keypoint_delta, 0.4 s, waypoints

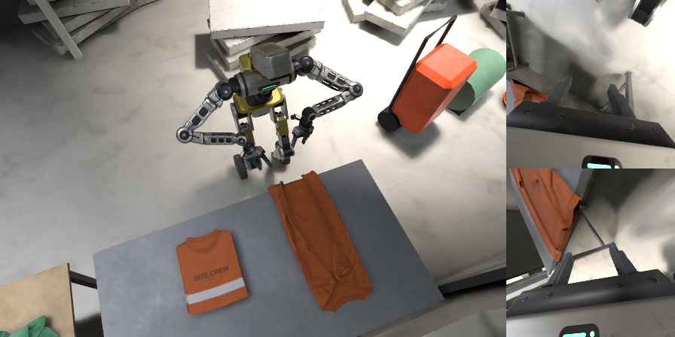R 5 1599 826, 58 69 -44, -72 69 13, 66. L 195 1593 965, -21 94 -28, 82 32 47, 66. Base. Camera 2430, -3 89 45, 100 4 0

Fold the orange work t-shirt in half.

R506546494480409436539448446 L511519507476495470491470466 B500500500
